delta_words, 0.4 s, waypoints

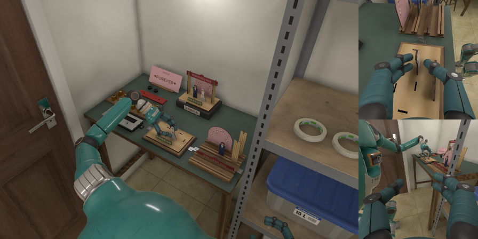R 260 839 418, -66 9 75, 75 -3 66, 60, tips 0 -39 145, 12 38 146, -12 38 146. L -38 889 920, 71 63 -30, -45 8 -89, 20, tips 0 20 146, 12 -18 147, -12 -18 146. Base. Camera 951, 0 66 75, 100 0 0

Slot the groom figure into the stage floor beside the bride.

R right 0 open 1t500500500i500500500m500500500 L right 32 up 57 near 16 tipaway 0 open 1t500501500i500499500m500499500 B500500500
